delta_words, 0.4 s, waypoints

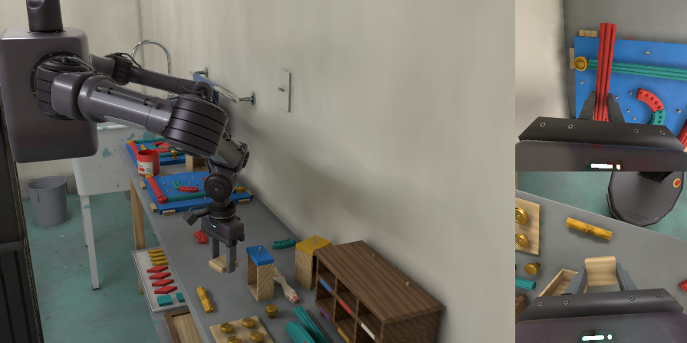R -82 648 1127, 0 100 0, -66 0 75, 51. L -135 628 1739, 17 98 6, -92 18 -36, 21. Base. Camera 719, 0 34 94, 100 0 0

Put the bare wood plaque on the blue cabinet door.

R left 34 up 31 away 63 ccw 22 close 10 L right 32 down 20 away 93 tipaway 4 tipright 11 close 21 B500500500
